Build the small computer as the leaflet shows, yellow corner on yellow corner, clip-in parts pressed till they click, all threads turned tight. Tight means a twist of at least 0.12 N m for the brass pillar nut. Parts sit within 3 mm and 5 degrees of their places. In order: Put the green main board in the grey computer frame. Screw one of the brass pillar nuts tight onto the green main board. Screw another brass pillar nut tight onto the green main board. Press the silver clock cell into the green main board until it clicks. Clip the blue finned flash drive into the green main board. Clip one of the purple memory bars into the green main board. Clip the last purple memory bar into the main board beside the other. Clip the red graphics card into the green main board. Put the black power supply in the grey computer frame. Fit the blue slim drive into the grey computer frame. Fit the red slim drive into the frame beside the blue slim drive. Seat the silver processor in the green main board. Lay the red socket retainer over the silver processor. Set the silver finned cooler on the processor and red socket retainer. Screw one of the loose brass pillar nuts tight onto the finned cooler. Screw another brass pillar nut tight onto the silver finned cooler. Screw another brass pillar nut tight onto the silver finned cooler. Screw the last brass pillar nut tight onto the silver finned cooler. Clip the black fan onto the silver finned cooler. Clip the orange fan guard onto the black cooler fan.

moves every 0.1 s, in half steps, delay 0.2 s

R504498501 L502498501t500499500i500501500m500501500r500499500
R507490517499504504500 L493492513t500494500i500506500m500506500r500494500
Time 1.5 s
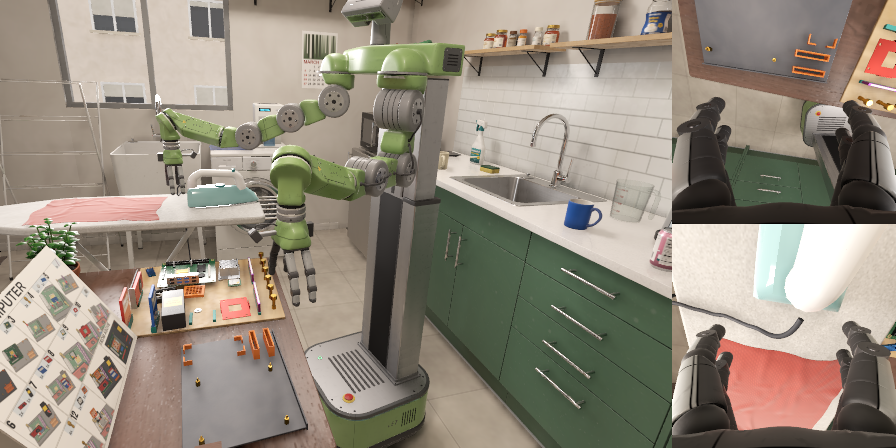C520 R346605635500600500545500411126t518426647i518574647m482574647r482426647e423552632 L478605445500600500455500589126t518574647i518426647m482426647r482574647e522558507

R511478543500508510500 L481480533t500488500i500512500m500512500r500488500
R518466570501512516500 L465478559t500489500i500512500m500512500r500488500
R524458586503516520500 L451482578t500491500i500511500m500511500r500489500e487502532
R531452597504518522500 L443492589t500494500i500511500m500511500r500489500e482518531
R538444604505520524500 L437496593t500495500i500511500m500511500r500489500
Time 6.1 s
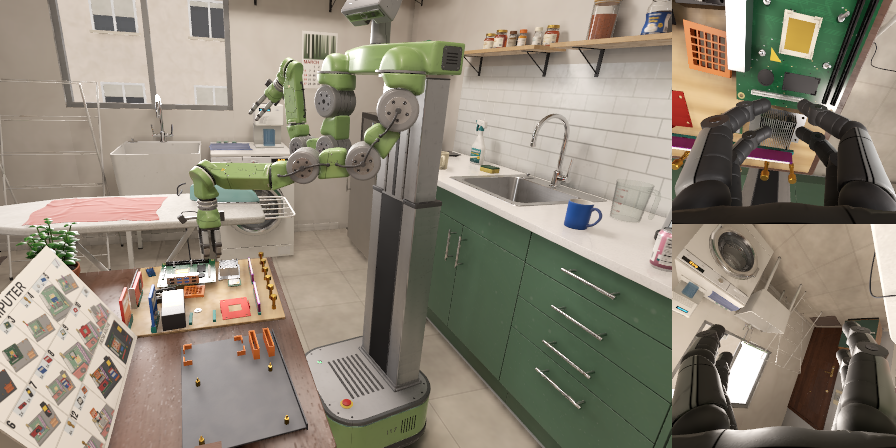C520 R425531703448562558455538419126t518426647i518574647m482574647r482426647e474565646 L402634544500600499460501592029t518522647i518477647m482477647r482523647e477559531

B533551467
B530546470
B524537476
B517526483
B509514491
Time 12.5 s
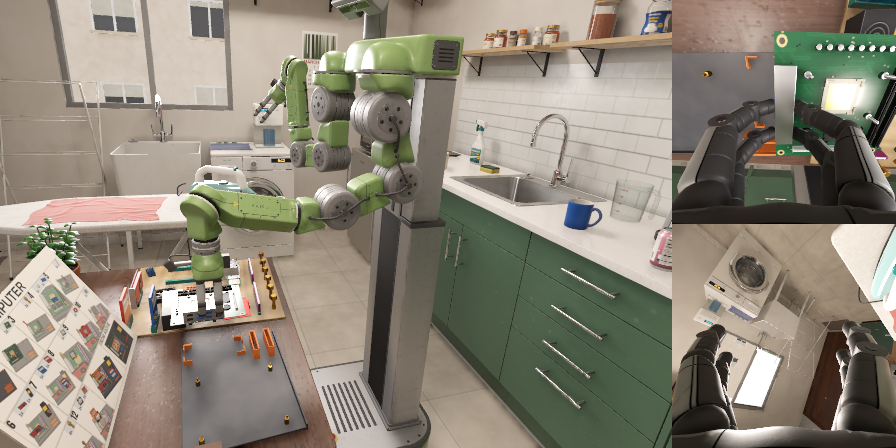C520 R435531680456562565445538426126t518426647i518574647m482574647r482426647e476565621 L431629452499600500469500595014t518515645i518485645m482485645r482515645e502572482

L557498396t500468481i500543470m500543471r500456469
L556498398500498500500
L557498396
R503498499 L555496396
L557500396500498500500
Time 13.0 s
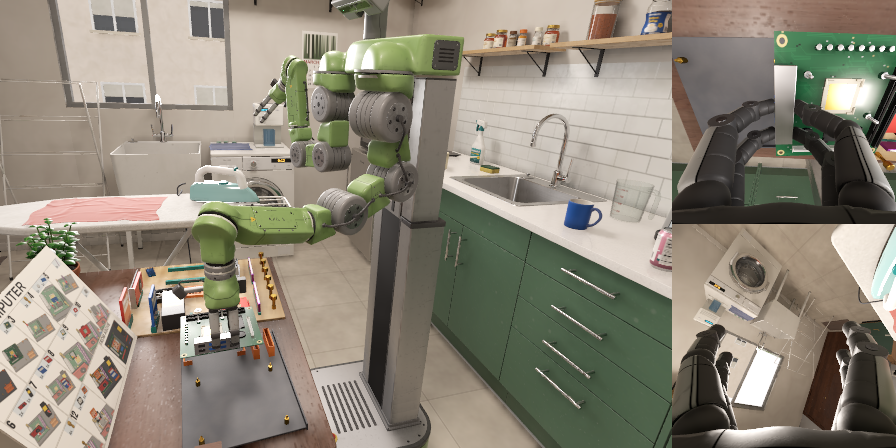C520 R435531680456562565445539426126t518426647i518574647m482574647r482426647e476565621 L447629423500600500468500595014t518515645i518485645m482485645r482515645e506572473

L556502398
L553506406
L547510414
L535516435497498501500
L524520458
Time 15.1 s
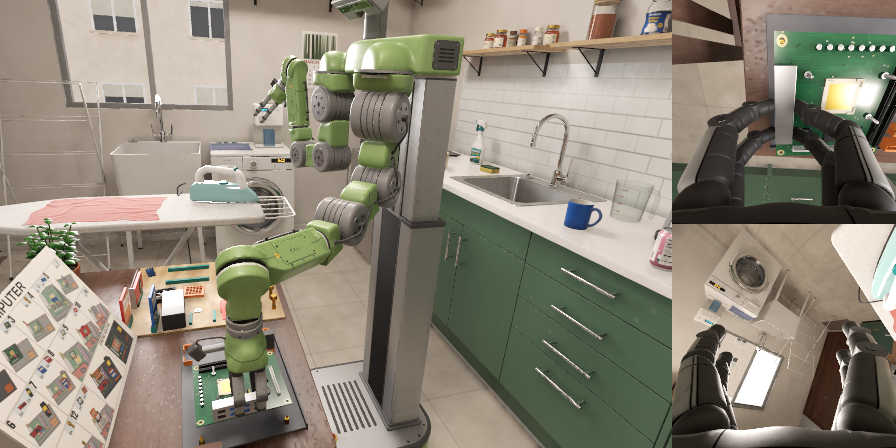C520 R435531680456562565445539426126t518426647i518574647m482574647r482426647e476565621 L464637392499600504467496594014t518515645i518485645m482485645r482515646e505572455

L502508501
hold
hold
hold
hold
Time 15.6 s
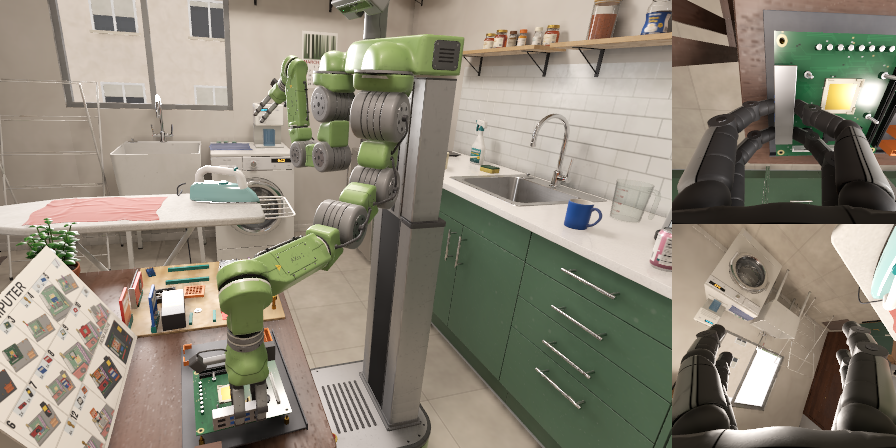C520 R435530680456562565445539426126t518426647i518574647m482574647r482426647e476565621 L463640391498600505467495594014t518515645i518485645m482485645r482515646e505573454

L502500501
L502502501
L502504501
L502502501
L502504501
L502506501
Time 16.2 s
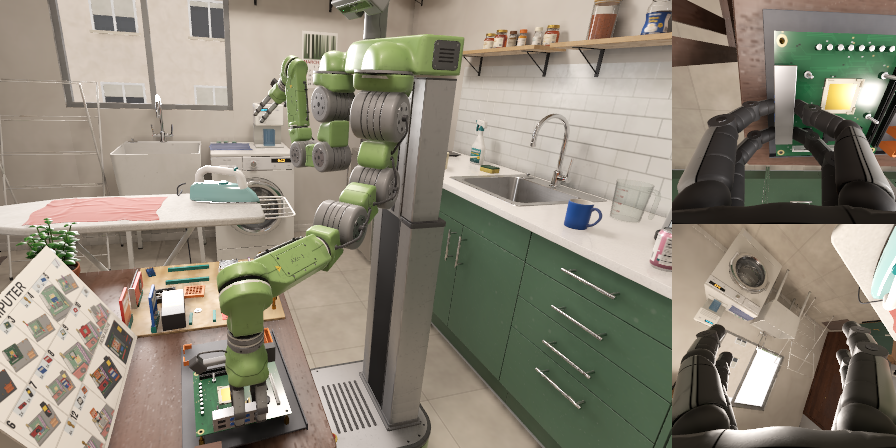C520 R435530680456562565445539426126t518426647i518574647m482574647r482426647e476565621 L463641391497600505467495594014t518515645i518485645m482485645r482515646e505573454

L502508501
L502508501
L502508501
L502506501
L502502501
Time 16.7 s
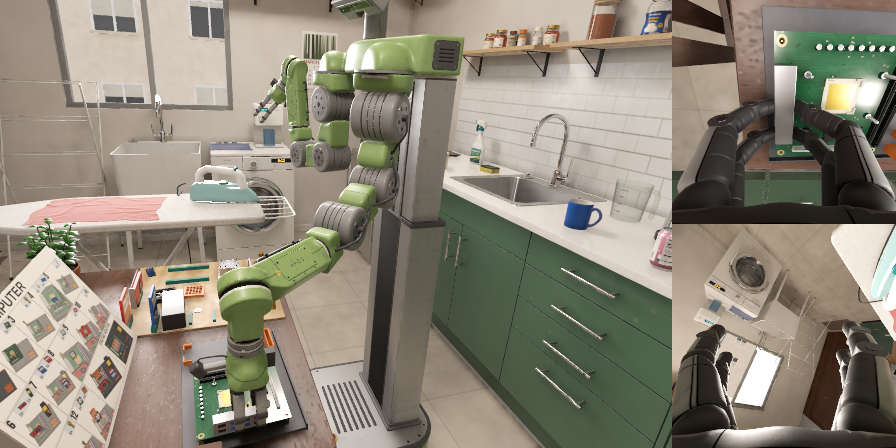C520 R435530680456562565445539426126t518426647i518574647m482574647r482426647e476565621 L463644391497600505467495594014t518515645i518485645m482485645r482515646e504574454

hold
hold
L502500501t500483492i500525488m500524489r500474487
Lt500501500i500501500m500501500r500499500
Li500499500m500499500r500501500
Lt500501500i500499500m500499500r500501500
Lt500501500i500499500m500499500r500501500
L502500501500500500500t500502500i500498500m500498500r500502500
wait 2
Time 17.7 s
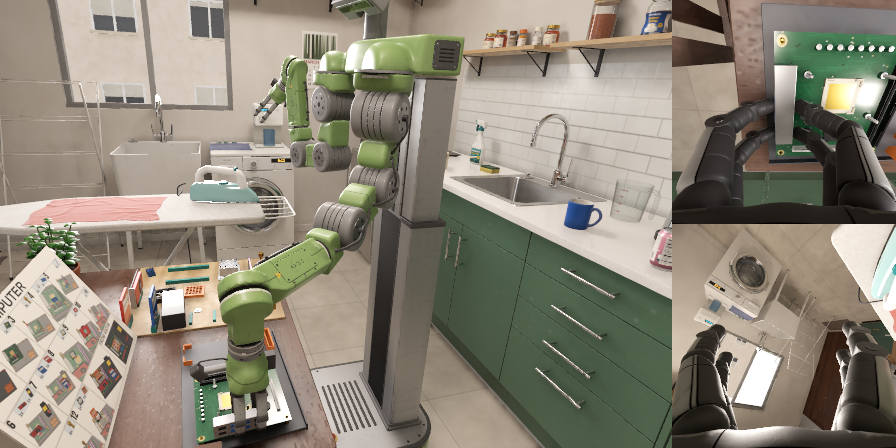C520 R435531680456562565445539426126t518426647i518574647m482574647r482426647e476565621 L464644391497600505467495594021t518519646i518481646m482482646r482519646e504574454

Li500499500m500499500r500501500
L502498501t500502500i500498500m500498500r500502500
Li500498501m500498501
Lm500498501r500502500
L502494501
L502486501t500501500i500499500
L502474501
L502464501
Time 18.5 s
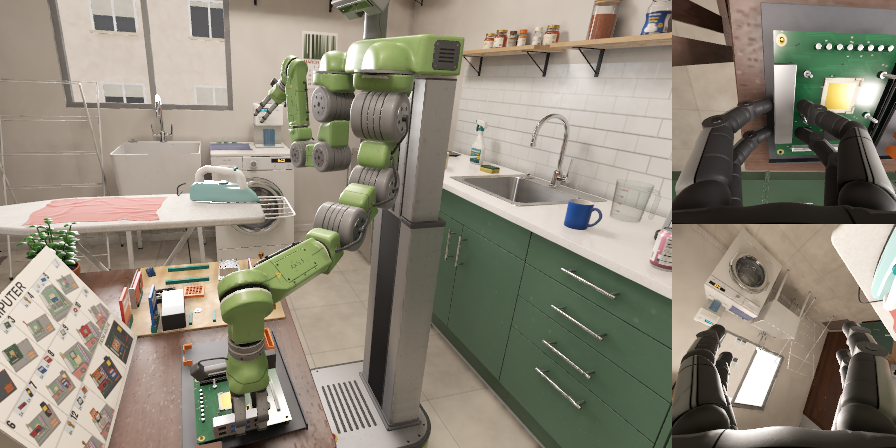C520 R435531680456562565445539426126t518426647i518574647m482574647r482426647e476565621 L464643391497600505467495594027t518521646i518479647m482479647r482522646e505574454

L502460501
L500456500
L501466498
L502482501
L502496501
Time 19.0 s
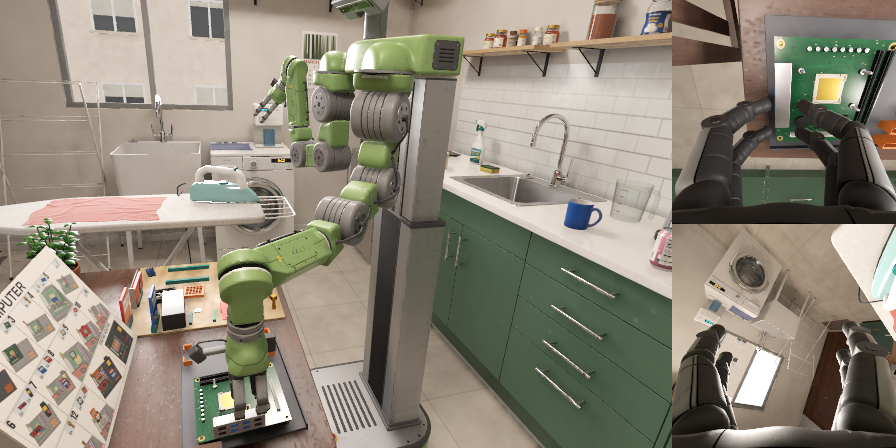C520 R435531680456562565445539426126t518426647i518574647m482574647r482426647e476565621 L463634391497600504467495594028t518522646i518478646m482479647r482522646e505571455

hold
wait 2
Lm500499500r500501500
Lt500508503i500493502m500492502r500508502
Lt500524506i500476505m500475505r500524505
Lt500541503i500459503m500459503r500541503
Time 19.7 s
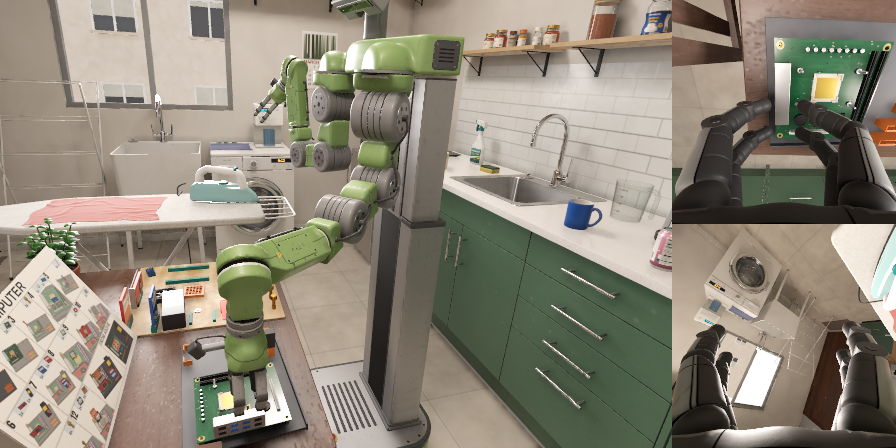C520 R435531680456562565445539426126t518426647i518574647m482574647r482426647e476565621 L463633391497600505467495594030t518523647i518477647m482477647r482523647e505570454

Lt500540498i500456498m500456498r500543498
Lt500527495i500469495r500531495
Lt500516496
hold
Lt500504499m500498499
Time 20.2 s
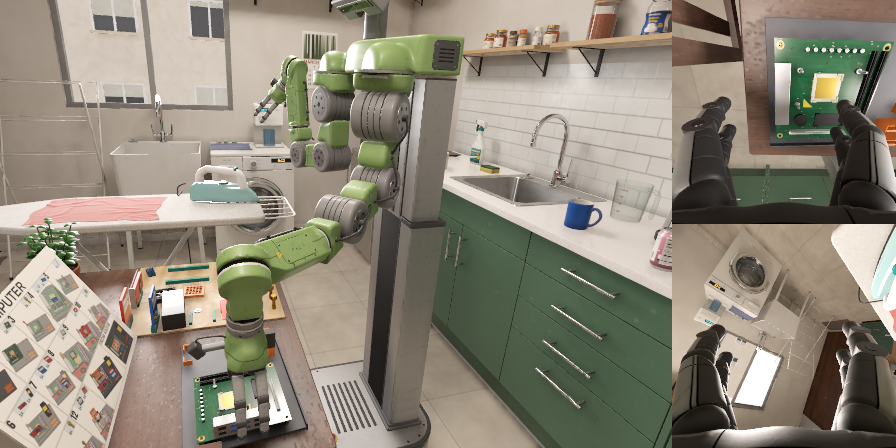C520 R435531680456562565445539426126t518426647i518574647m482574647r482426647e476565621 L463633391497600505467495594126t518572647i518428647m482428648r482572647e505570454

Lt500499500
L500496504t500495500i500503500m500502499r500497500
L488488521500506500500t500490500i500508500m500508500r500491500
L472478542498512499500t500488500i500512500m500511500r500488500
L456476566498516499500t500490500i500511500m500511500r500489500
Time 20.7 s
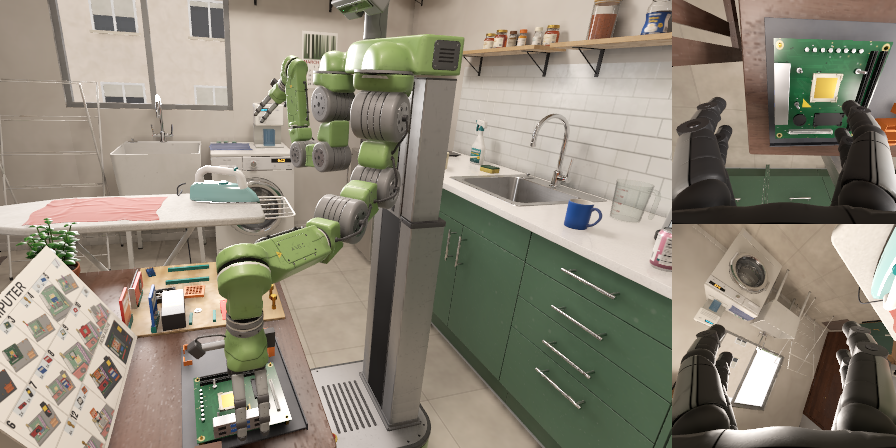C520 R435530680456562565445539426126t518426647i518574647m482574647r482426647e476565621 L462632393497600505468495595124t518570647i518430647m482430647r482570647e505570455

L448478584498520499500t500493500i500511500m500511500r500489500
L444484595498524499500t500494500i500511500m500511500r500489500
L443486599498524499500t500495500i500511500m500511500r500489500
L446490601498526499500t500494500i500511500m500511500r500489500
L448490602498526499500t500493500i500511500m500511500r500489500
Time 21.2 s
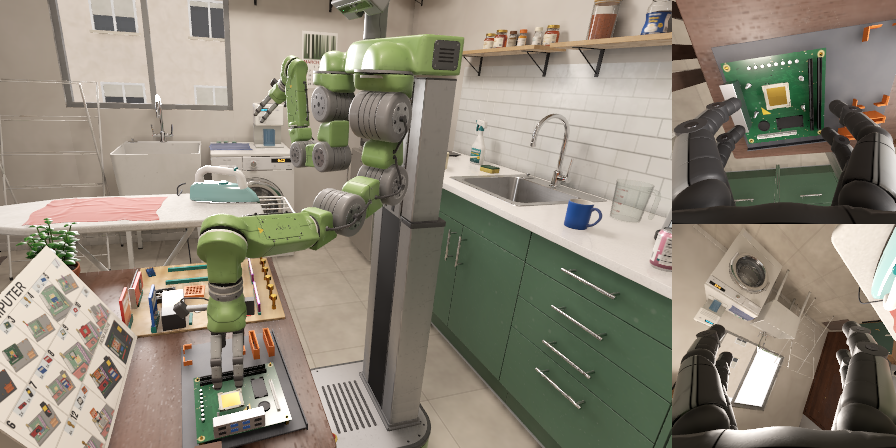C520 R435531680456562565445539426126t518426647i518574647m482574647r482426647e476565621 L451628411499600502484498599095t518557647i518446647m482446647r482554647e504570465

L452494603498526499500t500492500i500511500m500511500r500488500
L455494605500526500500t500492500i500511500m500511500r500488500
L461494608501526498500t500491500i500512500m500512500r500488500
L463494608499526497500t500491500i500512500m500512500r500488500
L466498610499528497500t500492500i500512500m500512500r500488500
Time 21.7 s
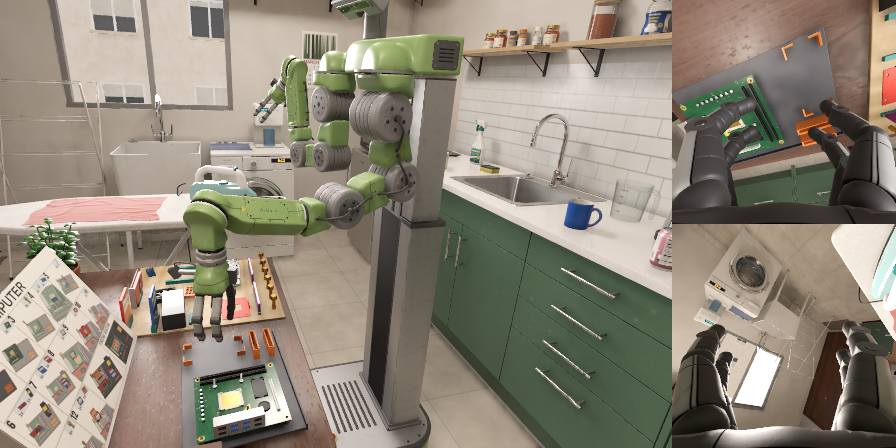C520 R435531680456562565445539426126t518426647i518574647m482574647r482426647e476565621 L437626441501600499509501600065t518545647i518464647m482463647r482535647e504569478

L470498612499528497500t500489500i500512500m500513500r500488500
L476498612499528497500t500488500i500506500m500506500r500494500
L481498612499528497500t500488500i500505500m500506500r500495500
L486500615499526497500t500494499i500503499m500503499r500498499
L489500614499526497500t500491497i500516495m500516495r500485495
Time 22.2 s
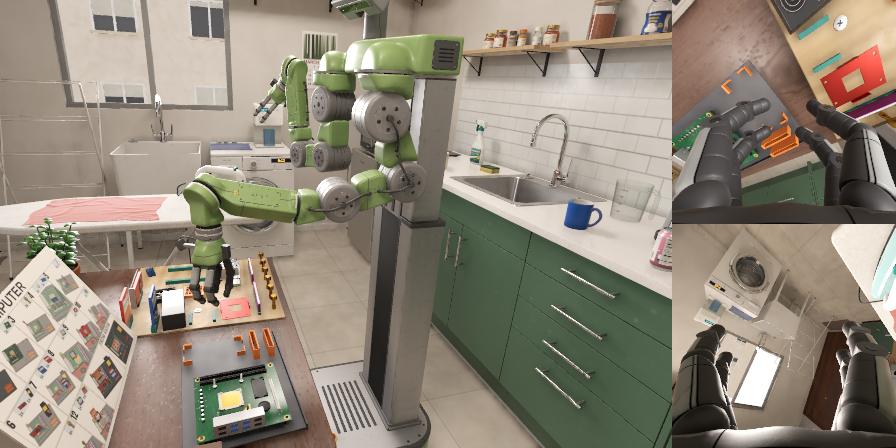C520 R435531680456562565445539426126t518426647i518574647m482574647r482426647e476565621 L429625470503600496534503594035t518528647i518477647m482477647r482522647e503568486

L493498614499526497500t500497500i500501500m500501500r500499500
L498500614499528497500t500496501r500502501
L501498615499528497500t500499501i500499501m500499501r500501501
L506500615500528496500t500498500i500497501m500497501r500503501
L511498613500526496500m500498500
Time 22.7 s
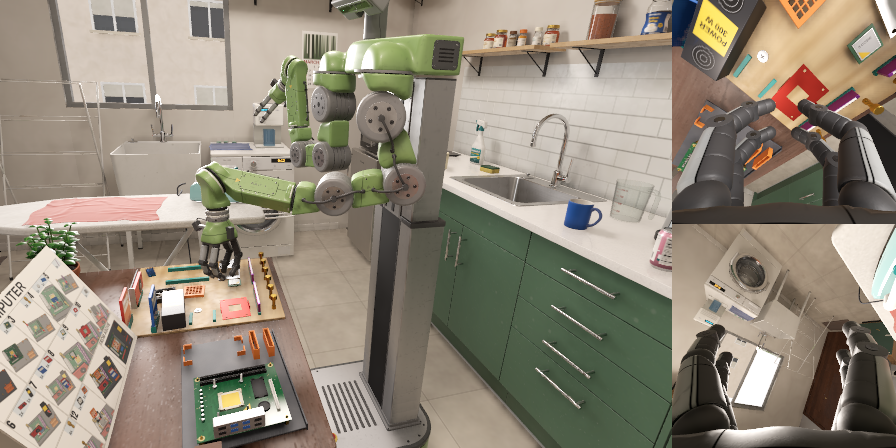C520 R435531681456562565445539426126t518426647i518574647m482574647r482426647e476565621 L427625500504600492556504583024t518521647i518481646m482482646r482518646e501566494

L514498612500526496500
L518498612499526497500r500502500
L523500612500526496500i500499500
L527500612500524496500
L530502611500524496500
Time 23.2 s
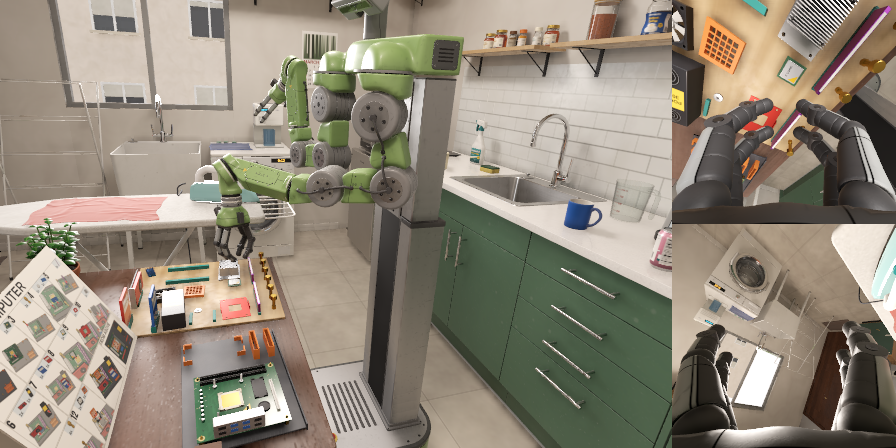C520 R435531680456562565445539426126t518426647i518574647m482574647r482426647e476565621 L430625527506599489572504569024t518521646i518480647m482480647r482520647e498564502

L532502610500526496500
L536506607500524496500
L535508600500522496500
L535512587500520496500
L525522560501514498500
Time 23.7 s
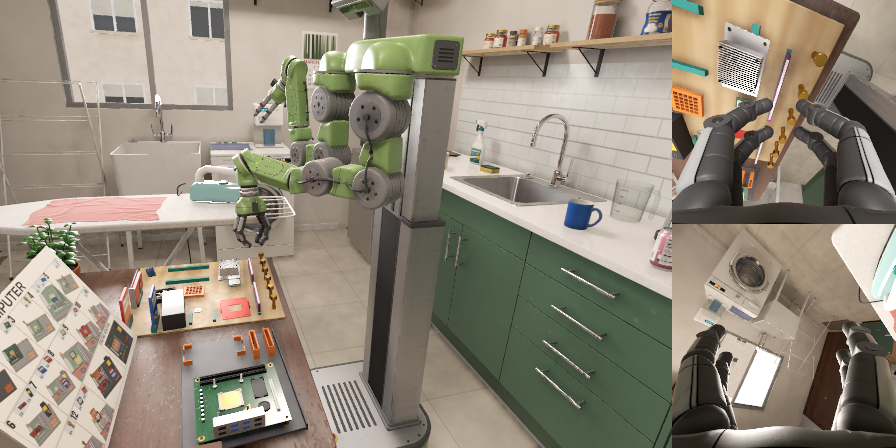C520 R435531681456562565445539426126t518426647i518574647m482574647r482426647e476565621 L438626555507599485586501552025t518521646i518480647m482480647r482520646e494561515

L516530532503508499500
L508522511
L504508502502500501500
hold
hold
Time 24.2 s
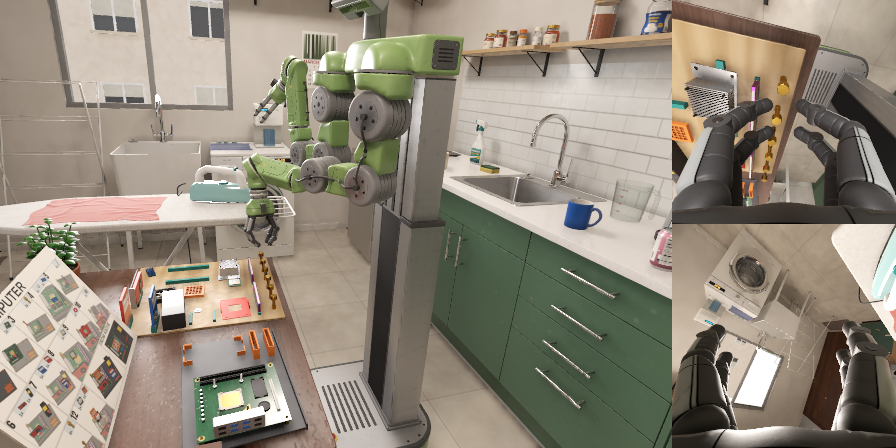C520 R435531680456562565445539426126t518426647i518574647m482574647r482426647e476565621 L442632567508598484590500544025t518521646i518480647m482480647r482520646e493562523

hold
hold
L502498496
hold
hold
hold
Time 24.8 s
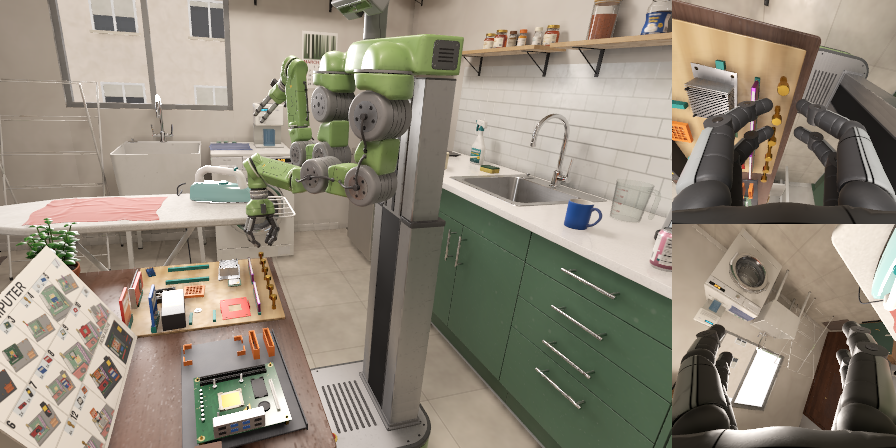C520 R435531681456562565445539426126t518426647i518574647m482574647r482426647e476565621 L442632566508599485590500544025t518521646i518480647m482480647r482520646e493562523

hold
L503510499500486500500e496506503
L504522500500474500500
L504536500500474500500
L502540501500484500500
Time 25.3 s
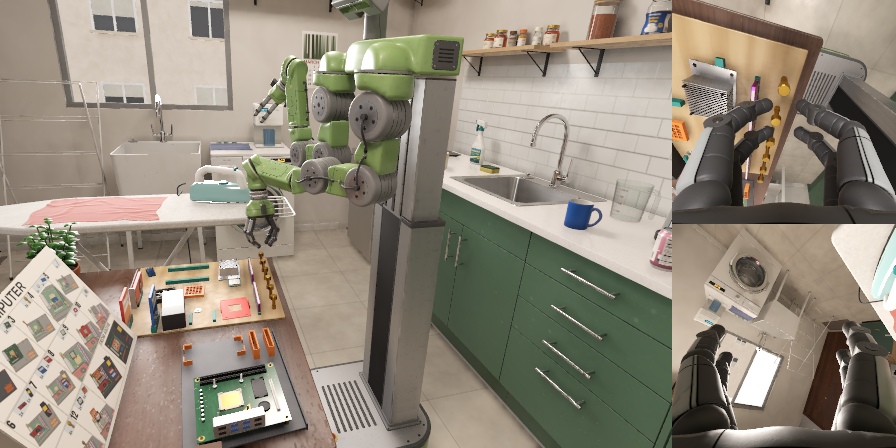C520 R435531681456562565445539426126t518426647i518574647m482574647r482426647e476565621 L443634567509598485585500552025t518521646i518480647m482480647r482520646e492563523

L503538499500492500500
L503526499
L503514499
hold
L503498499
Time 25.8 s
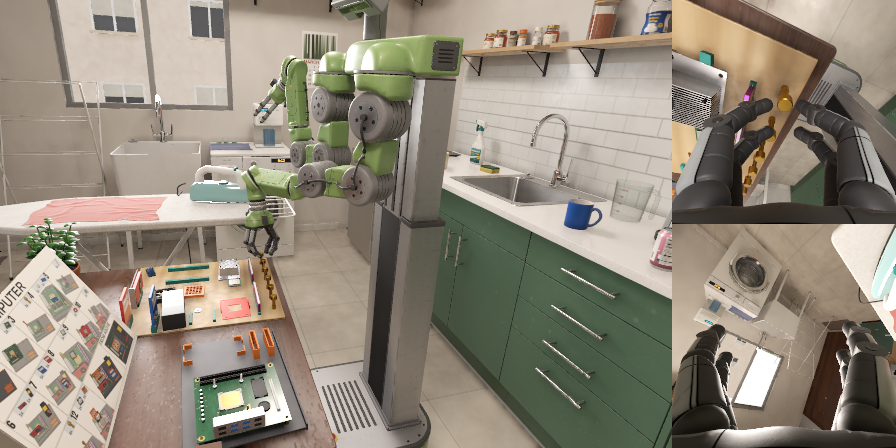C520 R435531681456562565445539426126t518426647i518574647m482574647r482426647e476565621 L443642567511598486581500559025t518521646i518480647m482480647r482520646e491565524

hold
Lt500497500i500503500m500503500r500497500
Lt500492500i500506500m500508500r500492500
Lt500495500m500505500r500493500
Lt500495500i500506500m500505500
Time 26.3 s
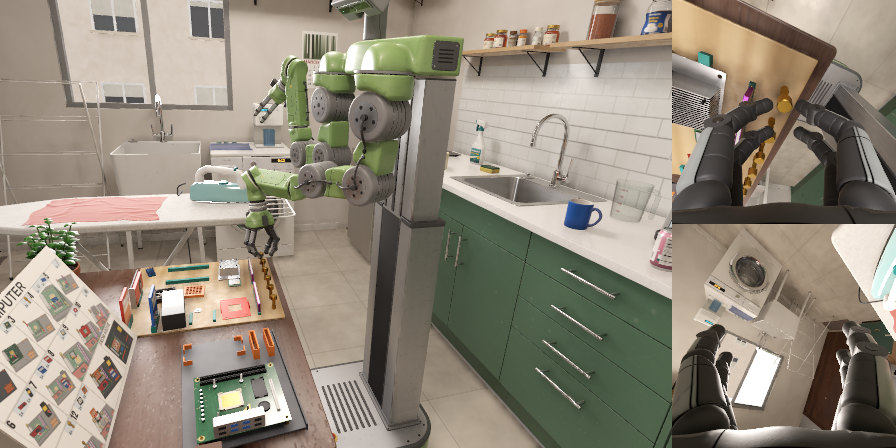C520 R435531681456562565445539426126t518426647i518574647m482574647r482426647e476565621 L443642567511598486581500558020t518517647i518482647m482482647r482518647e491565523

Lt500499500i500502500m500501500r500499500
Lt500495498i500507497m500506498r500495498
Lt500492497i500511495m500510496r500491496
Lt500490496i500514494m500512495r500488495
hold
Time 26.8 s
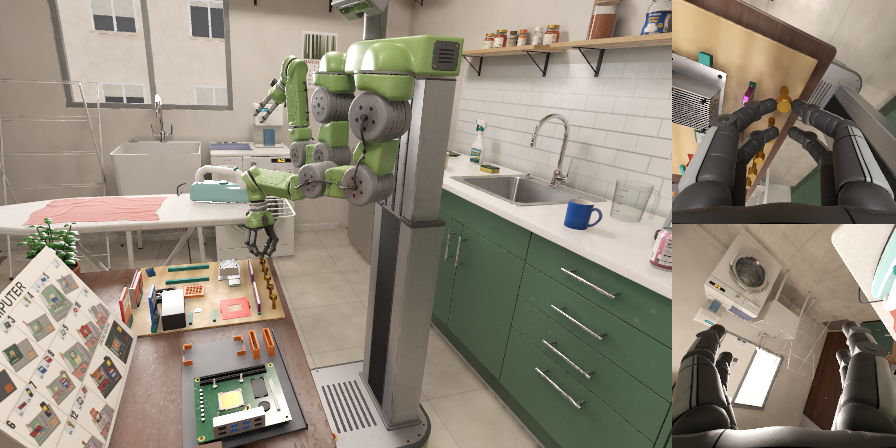C520 R435531681456562565445539426126t518426647i518574647m482574647r482426647e476565621 L443642567511598486581500558013t518514647i518485647m482490645r482510645e491565523

Lt500490496i500514495m500506498
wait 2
L503482499e503504499
L502464496500498500500e504496495
L496448476500492500500e505488485
L487442452500484500500
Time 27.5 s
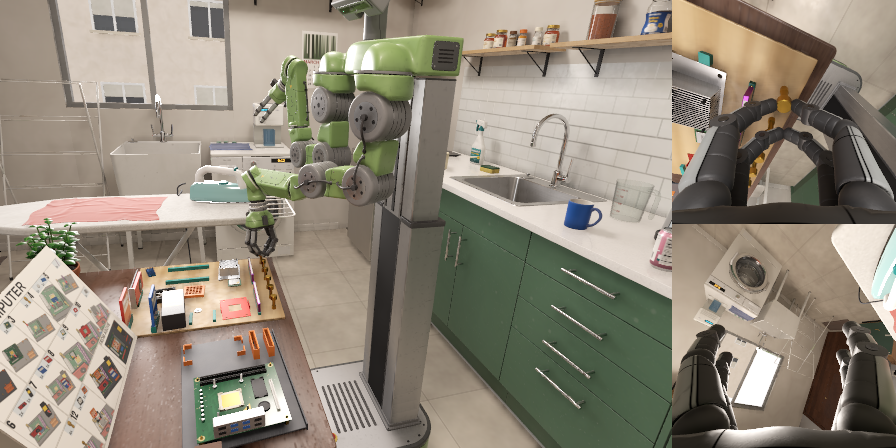C520 R435531681456562565445539426126t518426647i518574647m482574647r482426647e476565621 L443640567510598486581500558013t518514646i518485647m482494644r482506644e492566523

L481452423500472500500
L476462400500464500500
L475470389498460499500
L475474384498460499500
L476480385498460499500e505498452
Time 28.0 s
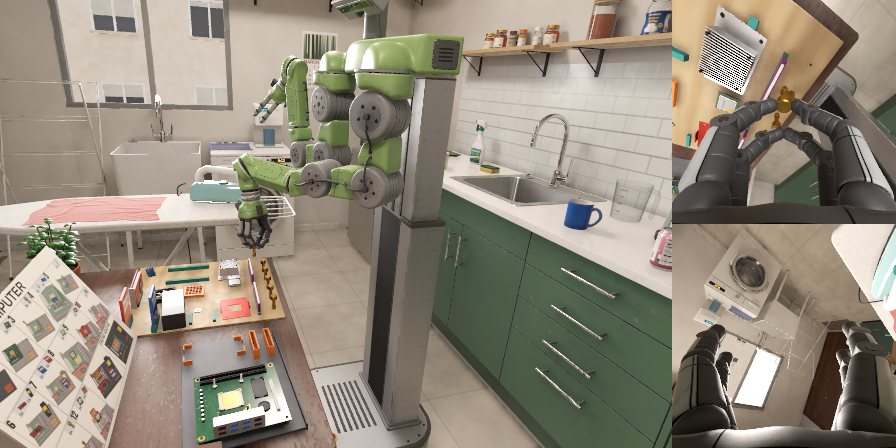C520 R435531680456562565445539426126t518426647i518574647m482574647r482426647e476565621 L438628550513599489567500574013t518514646i518485647m482494644r482506644e494562511

L481482385498460499500e506506454
L483486386498460499500e504510458
Re500500500 L485486385498460499500e503510460
L487490386498460499500e503504461
L489490387498460499500
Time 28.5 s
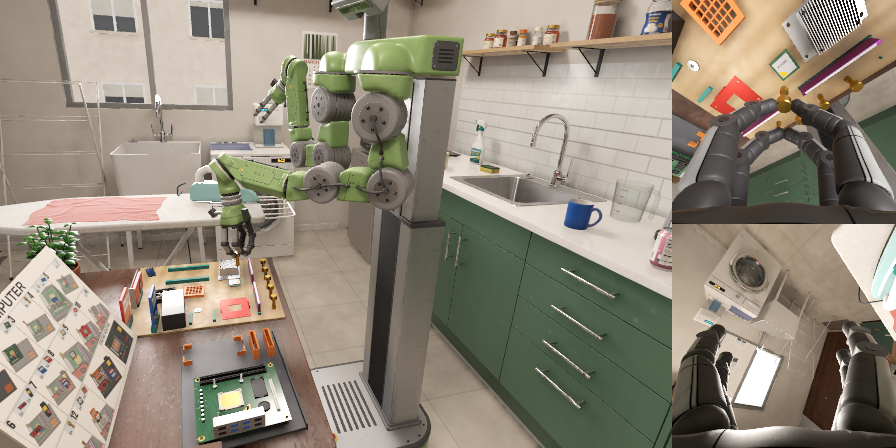C520 R435531681456562565445539426126t518426647i518574647m482574647r482426647e476565621 L432623521516599495536499593012t518514646i518485647m482494644r482506644e496563499

L493492387498460499500
L496492386500460500500
L498492386499460502500
L500494387497460501500
L501496388498460499500
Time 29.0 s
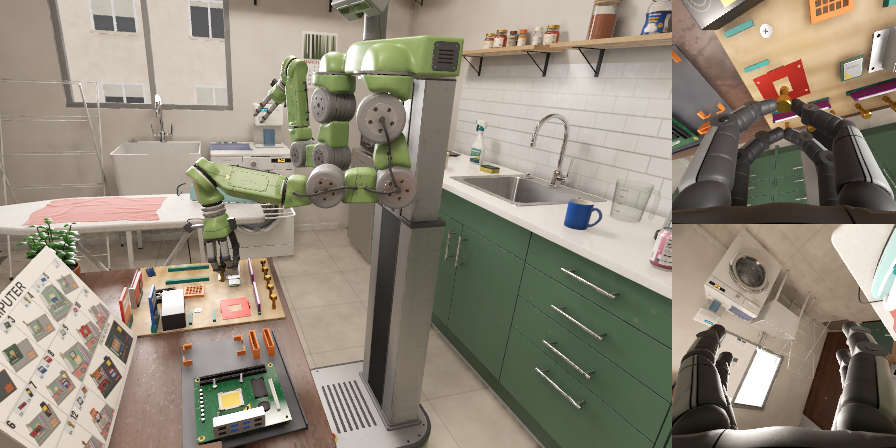C520 R435531681456562565445539426126t518426647i518574647m482574647r482426647e476565621 L430621492517598501501498600012t518514646i518485647m482494644r482506644e496561490

L504496387498460499500
L507498386497460501500
L509498387497460501500
L513500387499460502500
L515498388499460502500
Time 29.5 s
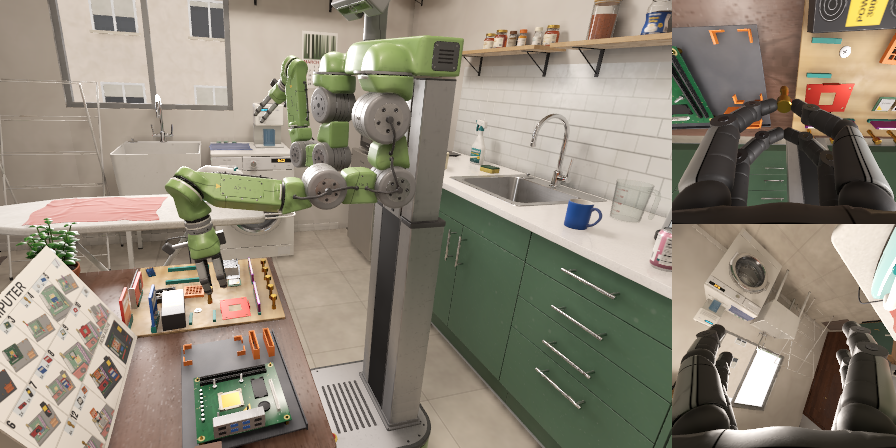C520 R435531680456562565445539426126t518426647i518574647m482574647r482426647e476565621 L430621463516598507465499594012t518514646i518485647m482494644r482506644e494559480

L518500387498460499500
L519500389498460499500
L521500388497460501500
L524498388497460501500
L527498389499460502500
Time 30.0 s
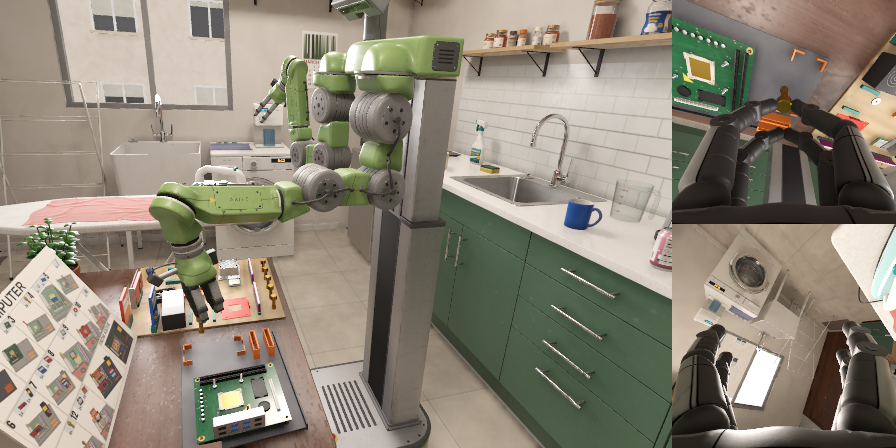C520 R435531680456562565445539426126t518426647i518574647m482574647r482426647e476565621 L434621434513598513434499575012t518514646i518485647m482494644r482506644e490556466

L529498390499460502500
L532502389497460501500
L532506389497462501500
L532514398497464501500
L529522410497468501500
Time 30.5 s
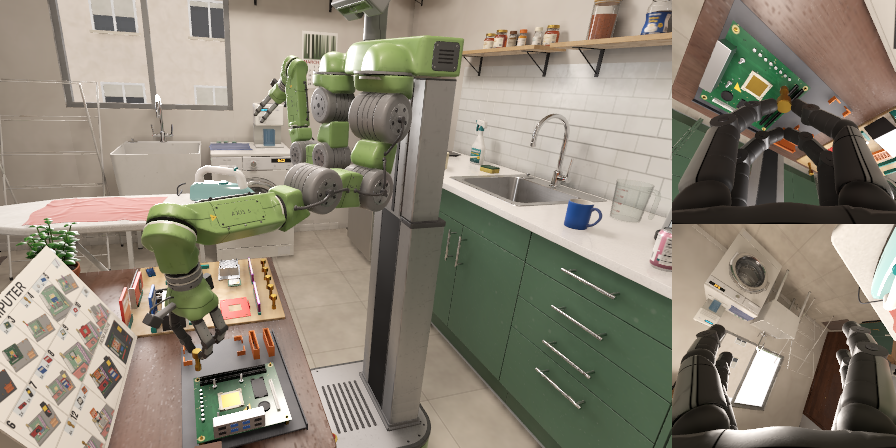C520 R435531680456562565445539426126t518426647i518574647m482574647r482426647e476565621 L441621405508598517411499546012t518514646i518485647m482494644r482506644e489552449

L521532437497476501500
L513536462497486501500
L507526486
hold
hold
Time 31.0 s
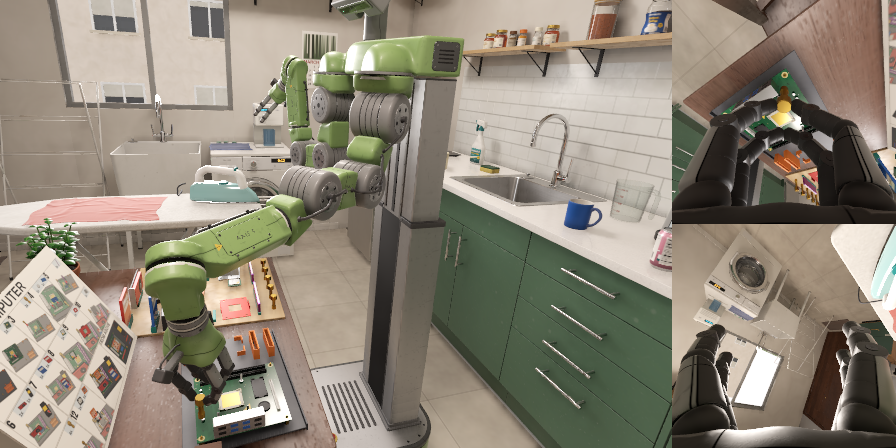C520 R435530680456562565445539426126t518426647i518574647m482574647r482426647e476565621 L447628388504598518403499526012t518514646i518485647m482494644r482506644e488552438

hold
hold
hold
L499500502
hold
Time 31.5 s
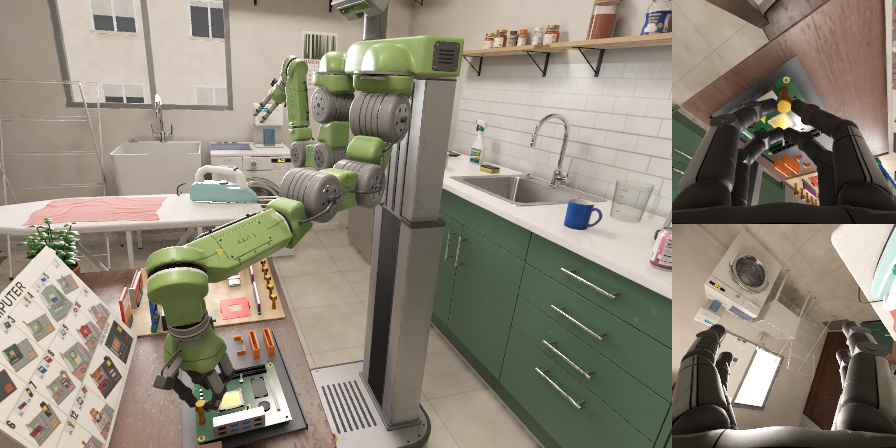C520 R435531680456562565445539426126t518426647i518574647m482574647r482426647e476565621 L446629388504598517404499527012t518514646i518485647m482494644r482506644e489553438

L501498503
hold
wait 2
L496508503500484500500e498508499
L491518505501472498500
L494526504501476498500
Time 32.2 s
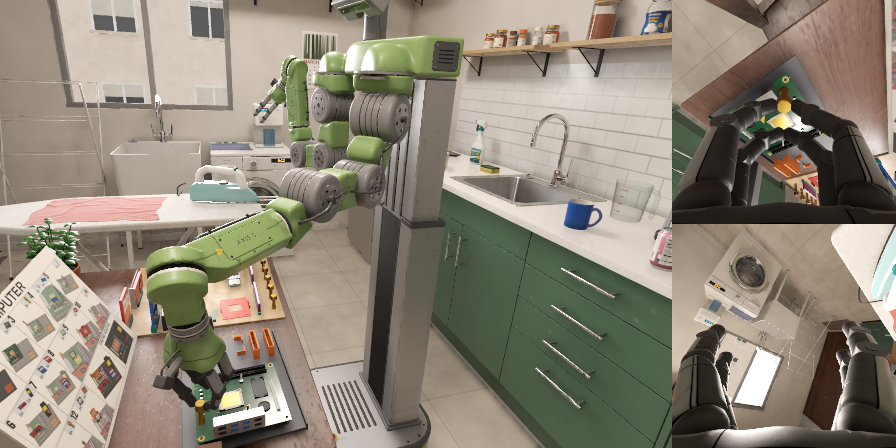C520 R435531680456562565445539426126t518426647i518574647m482574647r482426647e476565621 L446629388504598517403499526012t518514646i518485647m482494644r482506644e489553438

L497526501
L502518501
L502504501497498501500
Le504530506
Le503530504
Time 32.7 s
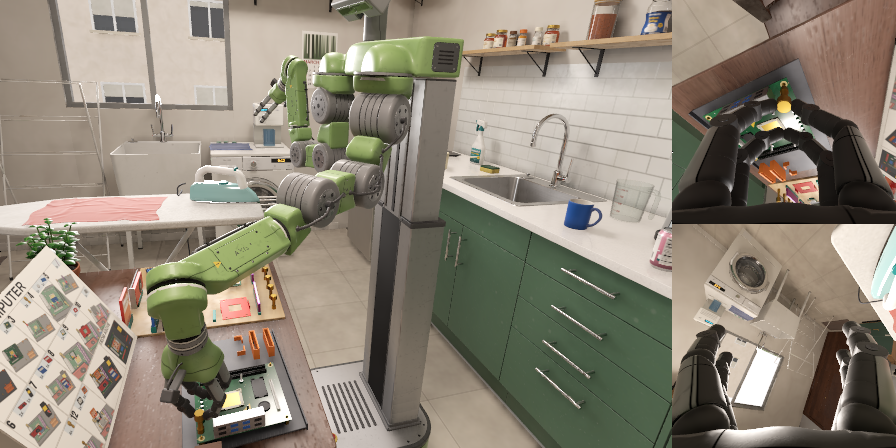C520 R435530680456562565445539426126t518426647i518574647m482574647r482426647e476565621 L445635388502598518401500512012t518514646i518485647m482494644r482506644e488555438

hold
L502500501
L502502501
L500504500502500501500
L500504500
